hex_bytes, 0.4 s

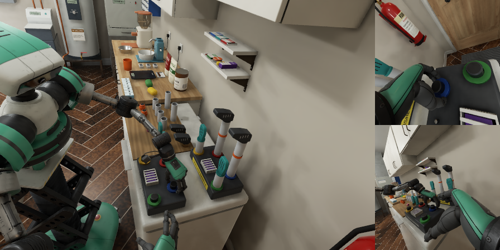R -30 679 341, -34 45 83, 72 -45 53, 96, tips 15 -12 123, 21 106 124, 4 106 125, -13 107 122, -28 104 102. L 30 783 585, 0 100 1, -76 0 65, 49, tips 15 -13 124, 24 -77 125, 6 -77 125, -10 -43 56, -22 -42 51. Base. Camera 857, 7 60 80, 99 -12 0

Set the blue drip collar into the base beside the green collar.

8008008008008008000008008008008008008008008008008008008008008008008037FD7FC8008008007E57F08CC81780779B80C8067A081A800800800800800800800800800
